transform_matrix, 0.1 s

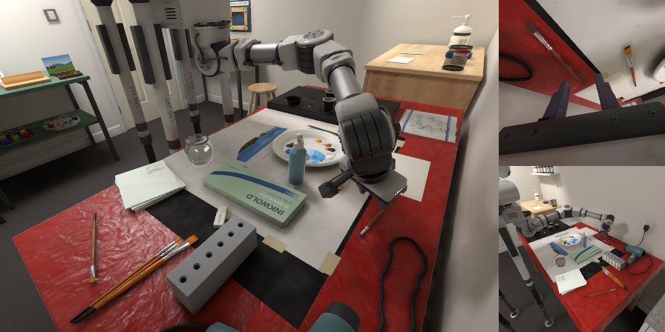R 850 -123 57, 9 52 -85, -94 33 10, 41. Base. Camera 913 -589 417, -56 61 -56, 76 65 -4
matrix: -0.329 -0.940 0.090 0.850 -0.787 0.326 0.524 -0.123 -0.522 0.101 -0.847 0.057; gripper: 0.041
base: 0.000 0.000 0.000

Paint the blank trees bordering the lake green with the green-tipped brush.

matrix: -0.613 -0.787 0.073 0.828 -0.707 0.587 0.394 -0.113 -0.353 0.190 -0.916 0.060; gripper: 0.046
